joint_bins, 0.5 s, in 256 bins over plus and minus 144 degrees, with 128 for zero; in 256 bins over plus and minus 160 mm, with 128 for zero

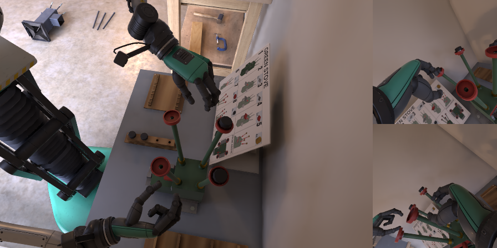R joints 21 10 -34 63 144 -33 -30, 532 59 335, 0 99 14, 100 0 -1, 34, tips 15 22 124, 24 72 125, 6 72 125, -10 40 66, -21 39 59. L joints 64 82 -85 127 11 -41 82, 485 273 405, 42 -5 -91, -91 3 -42, 40, tips 15 -19 125, 24 -74 125, 6 -74 125, -10 -40 66, -22 -39 59. Torso joints 451. Base. Camera 633 -28 883, -26 42 -87, 84 55 2

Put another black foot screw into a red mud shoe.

126 128 128 130 130 125 123 91 128 128 128 128 128 128 128 128 128 128 128 128 128 128 128 123 133 122 127 147 138 111 105 128 128 128 128 128 128 128 128 128 128 128 128 128 128 128 128 128 128 128
